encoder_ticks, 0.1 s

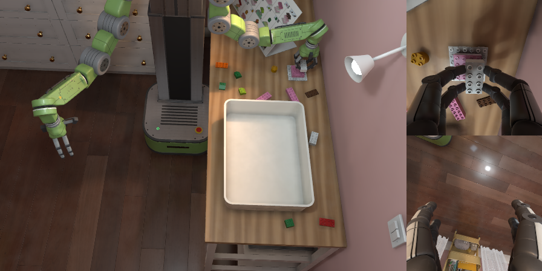R joints 25 36 21 52 127 139 81, 587 -436 158, 0 0 -100, 94 35 0, 126, tips 18 -74 147, 18 74 147, -18 74 147, -18 -74 147. L joints 91 0 42 63 131 133 -49, 70 642 75, 0 0 -100, -3 100 0, 25, tips 19 21 146, 18 -20 146, -18 -20 146, -18 21 146. Torso joints 721. Base. Camera 1351 134 1648, -48 1 -88, -3 100 3
2336,2452,2286,2639,3495,3626,2973,126,18,-74,147,18,74,147,-18,74,147,-18,-74,147,3088,2051,2531,2762,3533,3566,1488,25,19,21,146,18,-20,146,-18,-20,146,-18,21,146,721,0,0,2048

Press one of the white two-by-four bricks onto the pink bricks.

2336,2452,2286,2639,3495,3626,2973,126,18,-74,147,18,74,147,-18,74,147,-18,-74,147,3088,2051,2525,2763,3538,3559,1493,10,19,-4,134,18,15,126,-18,17,126,-18,-17,126,721,0,0,2048
